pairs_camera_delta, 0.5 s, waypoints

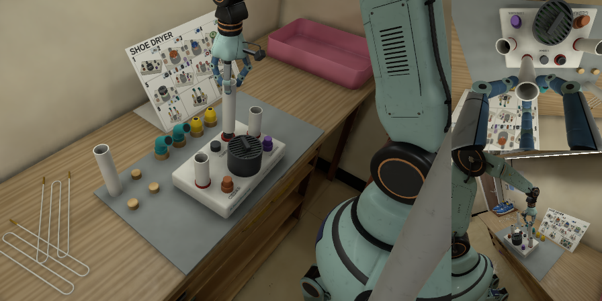R 10 -181 895, 0 71 70, -92 27 -28, 33, tips 0 -24 146, 22 13 146, -21 12 146. Base. Camera 756, 1 -71 -70

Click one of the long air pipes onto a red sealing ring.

position x=-1 y=+18 z=+18 rotation rx=+0.0 ry=+0.3 rz=-0.4 grip=-15 thumb thumb_x=+0 thumb_y=+8 thumb_z=-3 index index_x=-9 index_y=-6 index_z=-4 middle middle_x=+10 middle_y=-6 middle_z=-4 | base forward=+0 left=+0 turn_left=+0.0
